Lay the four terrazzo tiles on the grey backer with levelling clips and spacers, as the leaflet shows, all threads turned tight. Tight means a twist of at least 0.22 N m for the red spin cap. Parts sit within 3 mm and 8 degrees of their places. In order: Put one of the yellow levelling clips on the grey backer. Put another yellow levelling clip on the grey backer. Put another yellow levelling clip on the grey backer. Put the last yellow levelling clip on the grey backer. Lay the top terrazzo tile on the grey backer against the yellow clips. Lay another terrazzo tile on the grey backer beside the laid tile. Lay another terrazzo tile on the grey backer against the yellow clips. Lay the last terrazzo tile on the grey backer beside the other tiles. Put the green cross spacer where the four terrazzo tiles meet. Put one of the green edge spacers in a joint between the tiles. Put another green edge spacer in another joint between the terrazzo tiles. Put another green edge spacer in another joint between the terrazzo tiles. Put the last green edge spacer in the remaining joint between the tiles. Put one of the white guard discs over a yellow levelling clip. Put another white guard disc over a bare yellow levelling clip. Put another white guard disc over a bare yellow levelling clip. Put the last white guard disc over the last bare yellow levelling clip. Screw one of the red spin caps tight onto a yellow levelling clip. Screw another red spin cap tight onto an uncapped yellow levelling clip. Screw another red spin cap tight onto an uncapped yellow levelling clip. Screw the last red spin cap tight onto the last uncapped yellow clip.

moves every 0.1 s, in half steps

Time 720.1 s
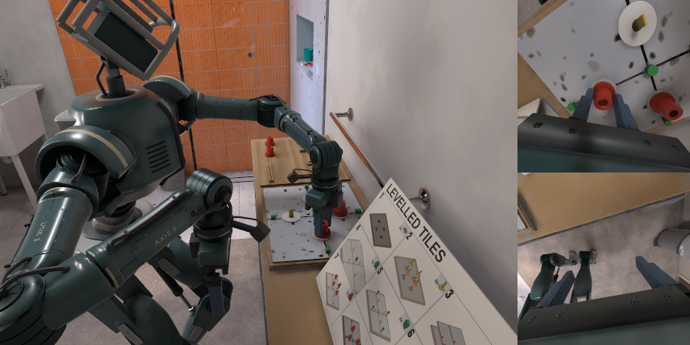C527 R475629379497600499501499400110e423585328 L535648449499600500552500585037e506585517

L500500500500386500500e500502500
L500500500502386501500
L498500499502386501500
L498502499500386500500e500502500
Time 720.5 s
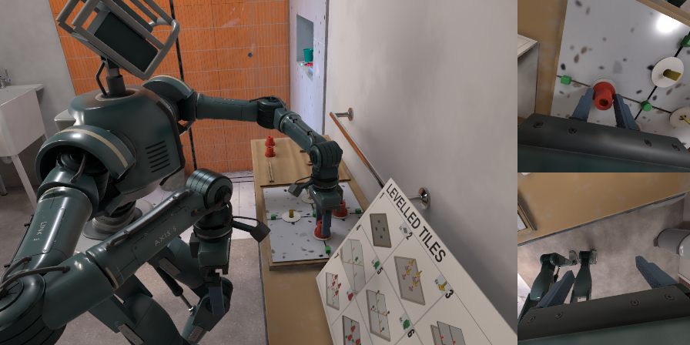C527 R475629379497600499501499400110e423585328 L535648449499600501473499596037e506587517

L500500500500386500500
L502498501500384500500
L500500500500384500500
L500500500499386502500e500504500
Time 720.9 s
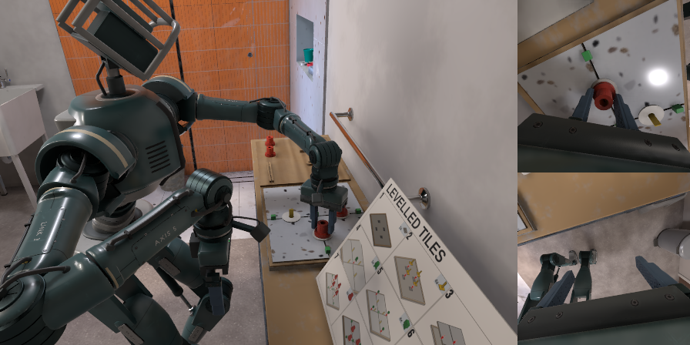C527 R474629379497600499501499400110e423585328 L535648449500600501411499545037e505588517

L499500502500386503500
L499500502502386501500
L498502499500386500500
L501500498500386500500e499502502
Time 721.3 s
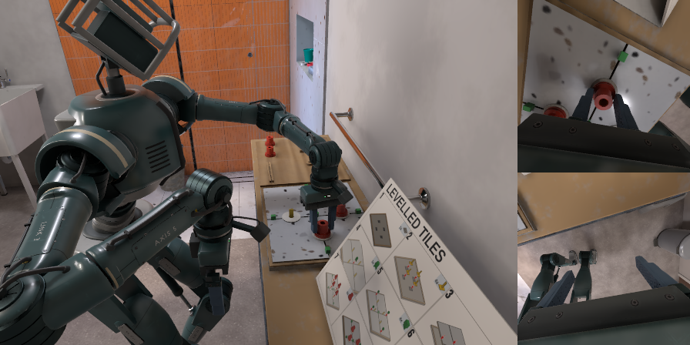C527 R474629379497600499501499400110e423585328 L535648449499600501406500466037e505589517

L502500501500392500480
L500500500500430500500
L498500499499470502500
L500500500500492500500
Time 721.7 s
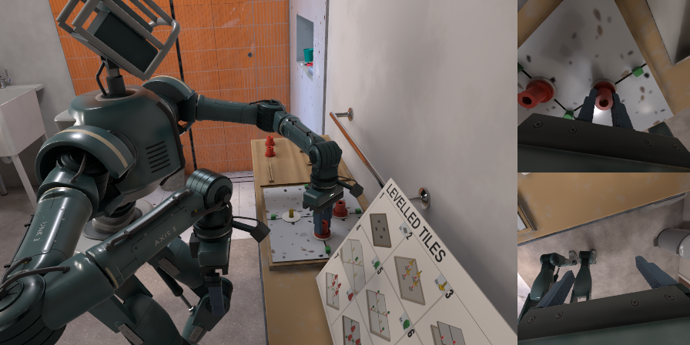C527 R474629379497600499501499400110e423585328 L535648449499600500429500430026e505589517

hold
hold
L502500501500542500500
L502500501500582500500
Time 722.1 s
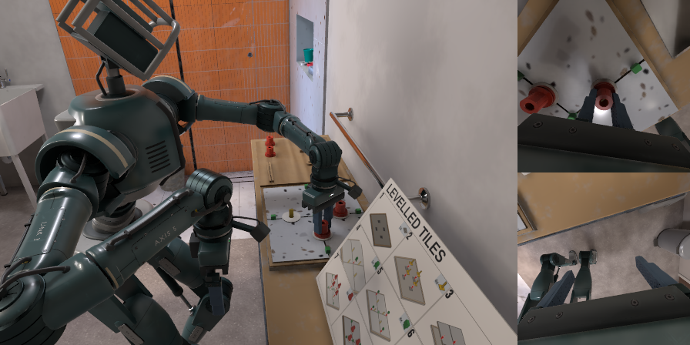C527 R474629379497600499501499400110e423585328 L535648449499600501422500437026e505589518

L500500500500600500500
L500500500500600500500e501492498
L500500500501600498500
L502500501501602498500
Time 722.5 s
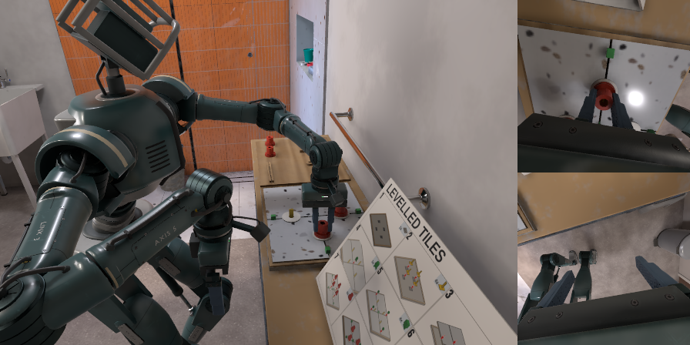C527 R474629379497600499501499400110e423585328 L535648449499600501401499513026e505588517

L502502501501602498500e501492498
L500502503500598500500
L499500502500576500500
L499500502500552500500
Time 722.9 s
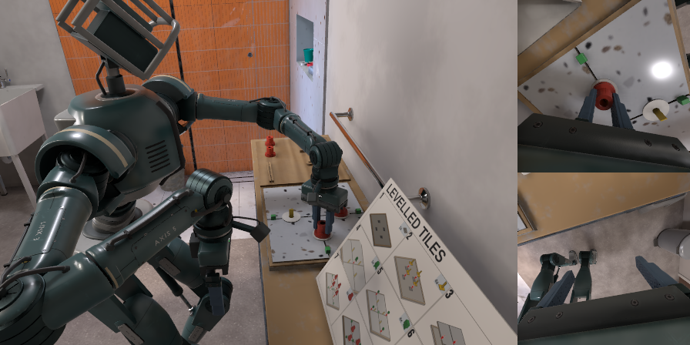C527 R475629379497600499501499400110e423585328 L535648449499600501427499568026e505587517

L500500500500538500500
L500500500500536500500
L500500500500536500500
L499500502501536498500
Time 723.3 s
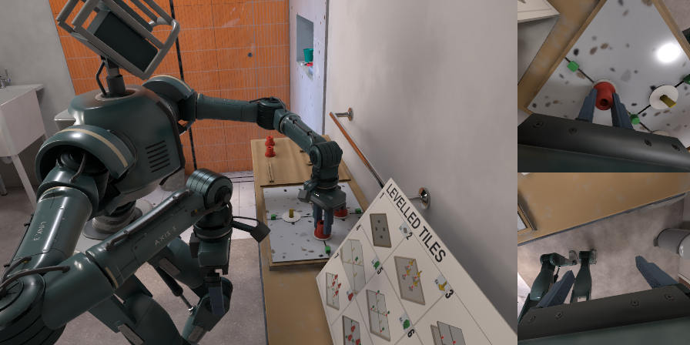C527 R474629379497600499501499400110e423585328 L535648449499600500447499585026e505587517

L499500502501536498500
L500500503500536500500e502492501
L502500501500536500500
L502500501500536500500
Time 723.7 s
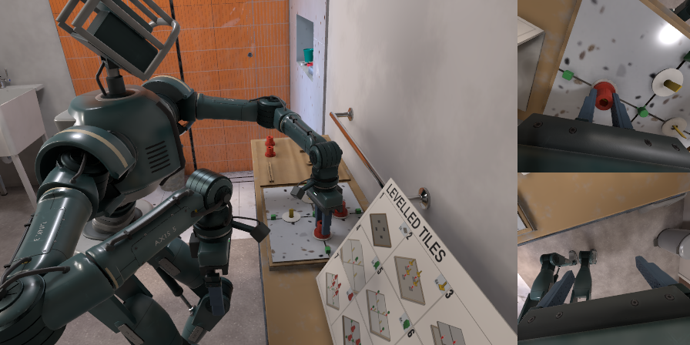C527 R474629379497600499501499400110e423585328 L535648449499600500468499595026e506586517

L502500501501536498500
L500500503501536498500
L500500503500536500500
L500500503500536500500
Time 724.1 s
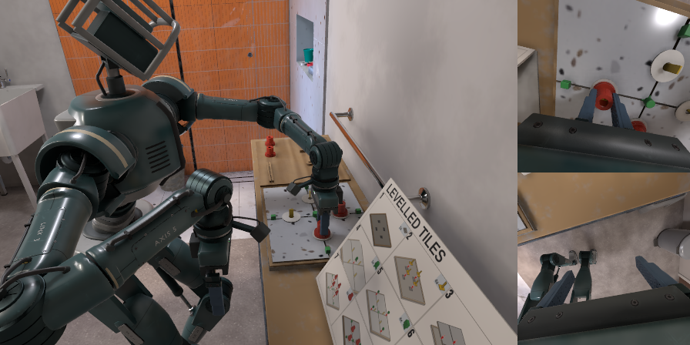C527 R475629379497600499501499400110e423585328 L535648449499600501497499600026e506586517

L500500503500536500500
L500500503500536500500
L500500503498536499500
L500500503498534499500
